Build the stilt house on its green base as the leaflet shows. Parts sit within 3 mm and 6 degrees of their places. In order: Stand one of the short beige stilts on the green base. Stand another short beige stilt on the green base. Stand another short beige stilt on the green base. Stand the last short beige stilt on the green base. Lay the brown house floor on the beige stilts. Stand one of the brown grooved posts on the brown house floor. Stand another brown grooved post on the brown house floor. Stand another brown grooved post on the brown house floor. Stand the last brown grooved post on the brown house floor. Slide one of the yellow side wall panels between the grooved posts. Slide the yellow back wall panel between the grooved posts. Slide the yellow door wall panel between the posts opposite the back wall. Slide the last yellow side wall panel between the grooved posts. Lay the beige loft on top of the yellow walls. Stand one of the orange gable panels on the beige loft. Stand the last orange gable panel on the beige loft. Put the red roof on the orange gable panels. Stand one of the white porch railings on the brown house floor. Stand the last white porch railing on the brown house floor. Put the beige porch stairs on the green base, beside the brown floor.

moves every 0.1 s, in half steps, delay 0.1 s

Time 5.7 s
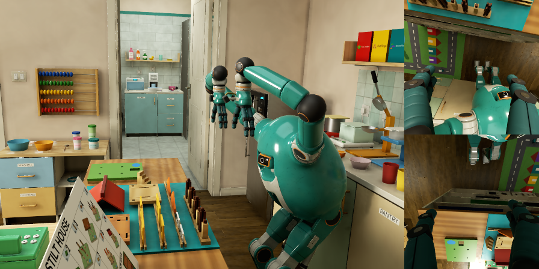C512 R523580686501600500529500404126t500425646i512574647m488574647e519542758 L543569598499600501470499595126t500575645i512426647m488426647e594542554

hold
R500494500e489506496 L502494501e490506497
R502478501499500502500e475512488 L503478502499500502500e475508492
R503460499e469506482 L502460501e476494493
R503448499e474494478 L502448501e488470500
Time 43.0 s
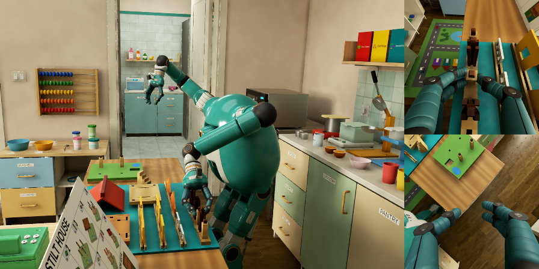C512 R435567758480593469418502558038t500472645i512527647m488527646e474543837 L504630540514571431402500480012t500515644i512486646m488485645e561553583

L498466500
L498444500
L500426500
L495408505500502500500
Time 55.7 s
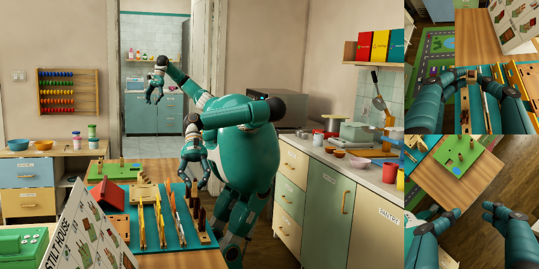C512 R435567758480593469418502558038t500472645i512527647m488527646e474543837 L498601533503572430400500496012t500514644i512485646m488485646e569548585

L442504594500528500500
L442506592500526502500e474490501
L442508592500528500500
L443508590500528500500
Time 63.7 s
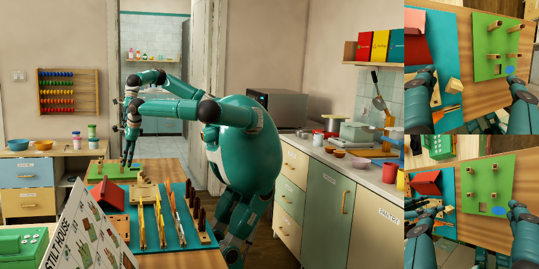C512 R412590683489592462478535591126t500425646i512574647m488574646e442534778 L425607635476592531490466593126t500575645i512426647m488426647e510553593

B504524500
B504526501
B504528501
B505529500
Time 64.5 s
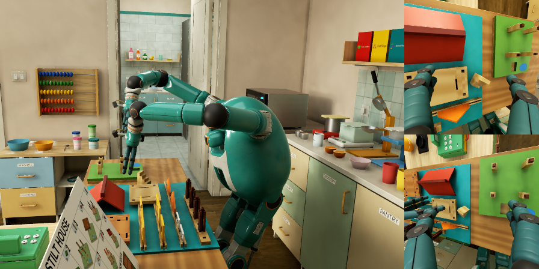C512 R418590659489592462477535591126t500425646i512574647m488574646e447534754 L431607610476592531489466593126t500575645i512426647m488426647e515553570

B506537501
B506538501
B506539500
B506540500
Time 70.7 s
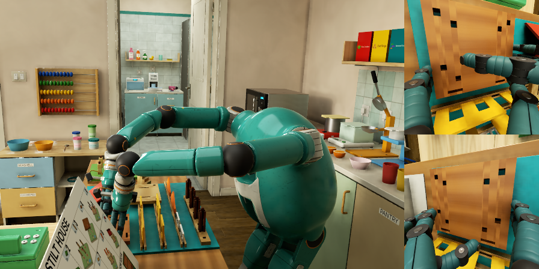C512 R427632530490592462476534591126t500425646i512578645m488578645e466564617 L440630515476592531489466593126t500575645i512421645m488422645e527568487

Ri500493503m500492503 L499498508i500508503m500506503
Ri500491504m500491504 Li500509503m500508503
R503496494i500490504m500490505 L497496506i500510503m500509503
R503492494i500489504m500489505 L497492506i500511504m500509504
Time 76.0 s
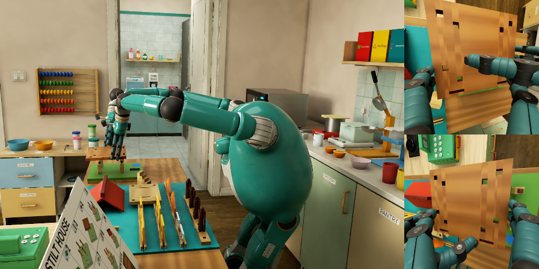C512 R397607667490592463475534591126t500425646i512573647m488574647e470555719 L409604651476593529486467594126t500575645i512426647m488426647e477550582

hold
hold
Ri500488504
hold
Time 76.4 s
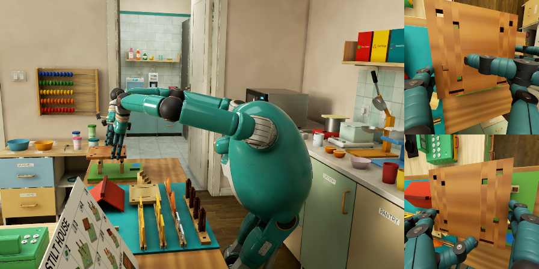C512 R397607668490592463476534591126t500425646i512573646m488574647e471555721 L409604652476593529487467594126t500575645i512426647m488426647e477550583

R507496486 L500494516
R508484490i500488505 L500482518
R507474496 L500472527
R506486517m500484505 L501482549
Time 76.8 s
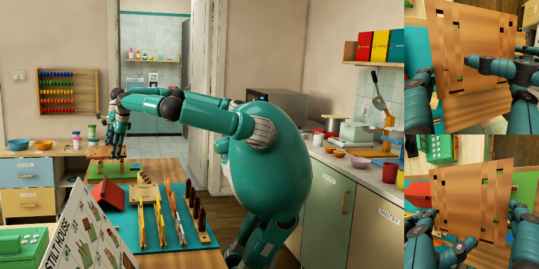C512 R397606668490592463476534591126t500425646i512574646m488574647e471554721 L409603653476593529487467594126t500575645i512426647m488426647e477550584

R505508540 L502504569
R504526546496498499500i500487504 L501522578503502503500
R503534540m500483506 L500530570
R504534519 L499532549
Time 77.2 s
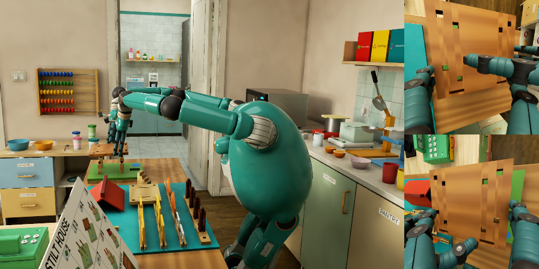C512 R397607678490592463476534591126t500425646i512575647m488575646e472555728 L410604663476593529487467594126t500575645i512426647m488426647e477551593

R506530499m500482506 L500528529
R506518488i500486504 L500516516
Rm500481505
L499498515505504503500
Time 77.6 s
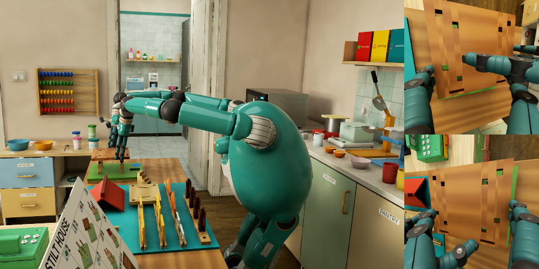C512 R397613683490592463475534591126t500425646i512575647m488575647e473558731 L410610668476593529487468594126t500575645i512426646m488426647e476554598

hold
Li500519505
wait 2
R507498484 L501498512
R507502484496500501500m500481505 L501504512507504503500
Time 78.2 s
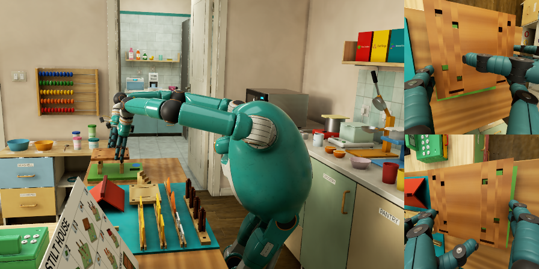C512 R397613683490592463475534591126t500425646i512574647m488574646e473558731 L409610668476593529487467594126t500575645i512426646m488426647e476555598

R509506484 L499508513
R509510484 L499508515507504505500
R507510484498500498500 L499506515i500519505
R506510482 L501508514505504503500
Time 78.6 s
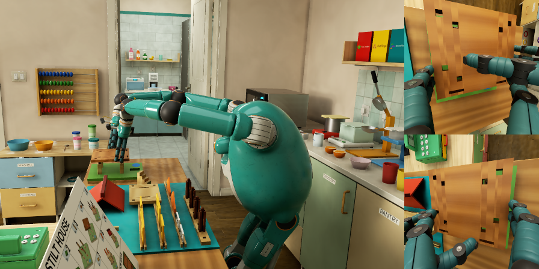C512 R397615684488592463475533591126t500425646i512574647m488574646e473559733 L409612668475592530488466593126t500575645i512425646m488426647e476556597

R506508482 L499508515
R506510482 L499508515
R506510482 L499508513i500520506
R506510482 L499508513
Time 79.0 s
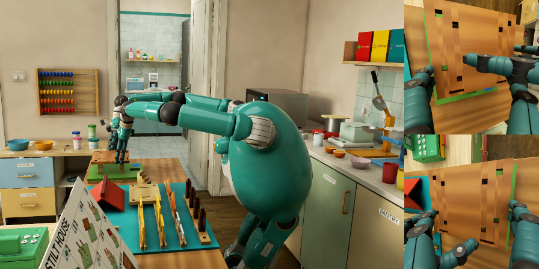C512 R397617684488593464476532592126t500425646i512574647m488574646e473560733 L409615668475592530488466593126t500575645i512426646m488426647e476557597

R506510482 L499508513
R506508482 L501506514
L501500514505504503500
hold
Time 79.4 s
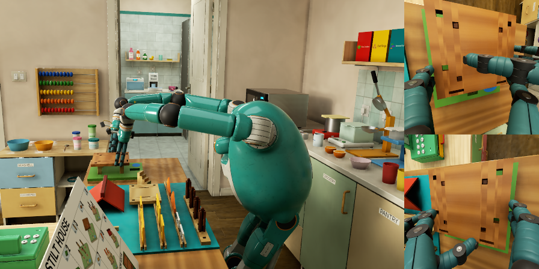C512 R397620684488593464476532592126t500425646i512574647m488574646e473561733 L409617668475592530488466593126t500575645i512426646m488426647e475558597

Rm500481506 L499496513
hold
Lm500513503
R505498487 L500496508i500521506
R504498491 L501496504
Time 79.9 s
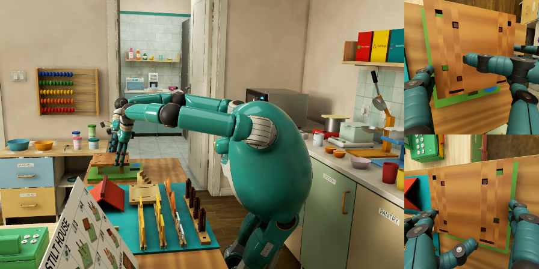C512 R397620684488593464476532592126t500425646i512574647m488574647e473561733 L409617668475592530489466593126t500575645i512426646m488426646e475558596

R503498495 L502496502
R502500498 L502496500i500518505
R500500502m500484504 L503498495i500516504m500508503
R499498504i500492502m500486503 L502496491i500514504
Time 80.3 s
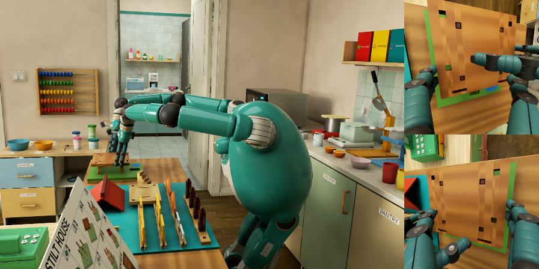C512 R397620685488592464476533591126t500425646i512569648m488569649e473561733 L410617666474591531489465593126t500575645i512431649m488432648e475558594

R498498509i500495502m500489503 L503496487i500511503m500503502
R498492511498500500500i500498501m500493502 L503490487i500507502m500500501
R500480510i500503499m500497501 L502480489i500503501m500494499
R499468506i500508497m500501499 L501470494i500498499m500492497
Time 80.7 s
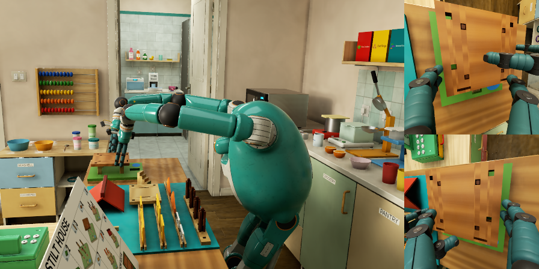C512 R396619687488592463476534591120t500425646i512564650m488562651e473561734 L410616664474591532490464593121t500575645i512440651m488434650e475557590

R499462504i500509497m500504499 L501464496i500490497m500493497
R498466502m500510497 L501466496i500488496
R500478502m500511497 L500478498i500490496
R500492502i500502499m500508497 L500490500i500494498
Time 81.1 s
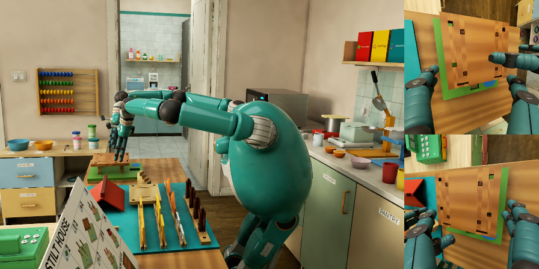C512 R396611688488592462476534591126t500425646i512573647m488568649e474558734 L411609663474591533490464593126t500575645i512430648m488427647e476553589

Lm500499500
Rm500502499
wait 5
R500500502 L500500502
hold
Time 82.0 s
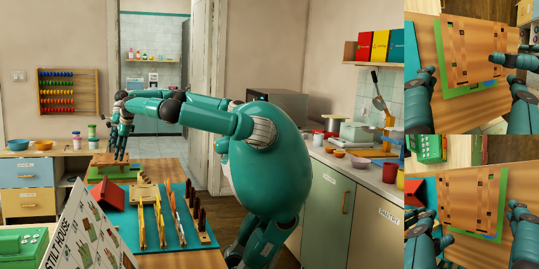C512 R396611688488592462476534591126t500425645i512574646m488574647e474558734 L411608663474591533490464593126t500575645i512426647m488426647e476553589

hold
hold
Rt500508500i500492500m500493500 L503482495i500501500m500501500
R500498500t500512500i500487500m500488500 L509462488
Rt500511500i500488500m500489500 L528456463500498500500
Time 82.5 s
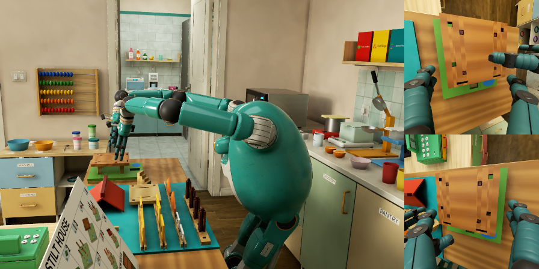C512 R396611689489592462476534591126t500427646i512572647m488572647e474558734 L411607663474591533490464593126t500575645i512426647m488426647e476552588

R502494498t500509500i500489500m500490500 L545462436500496500500
R508482492498496502500t500507500i500488500m500489500 L554464422498496500500
R519472483499492504500t500506500i500488500m500489500 L557466419e535458410
R541480464495484507500t500506500i500489500m500489500e515482531 L557466419498498498500
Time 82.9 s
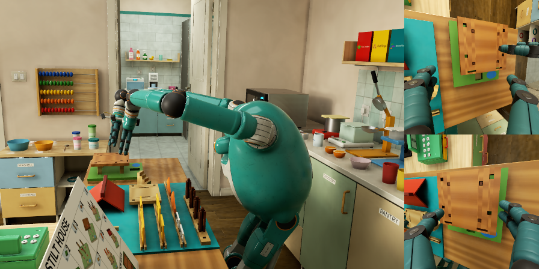C512 R397609688488592462474534590098t500441646i512556647m488557647e474557735 L419598651472591532489464593126t500575645i512427647m488427647e480544573

R563494444494474512500t500506500i500488500m500489500e522484542 L559466417498496498500
R577502433493470514500t500507500i500488500m500489500 L559464417
R580506428491470514500t500508500i500488500m500489500 L557468419498498498500
R580506428491468512500t500509500i500495500m500490500 L557466419498496498500
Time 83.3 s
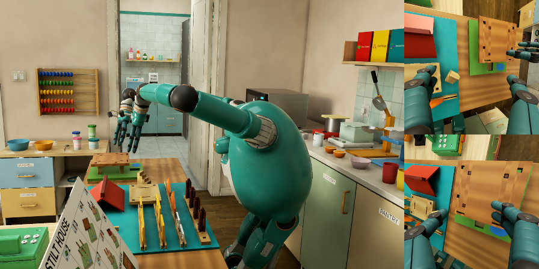C512 R409606677488589457457534583077t500448646i512541647m488543647e478554743 L432590633471591530487465593126t500575645i512427647m488427647e490537554

R578504429493468514500t500509500i500495500m500495500 L557464419498496498500
R578506429493468514500t500509500m500496500 L557466419498498498500
R580506428491468514500t500510500 L557468419498498498500
R578504429491468512500t500504499i500494499m500493499e497502497 L555466420498496498500
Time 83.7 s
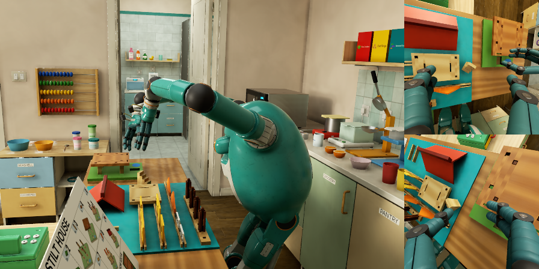C512 R426607661489585449435533569058t500459646i512534647m488535647e481554747 L445583616470591528485467593126t500575645i512427647m488427647e504534538

R578504429491468512500t500503500i500499500m500499500e493500489 L555464420
R580506428491466514500t500502500i500501500 L557466419496498501500
R578506429493468514500t500502500m500502500 L557466419496498501500
R578506429493468514500 L555466420498496498500
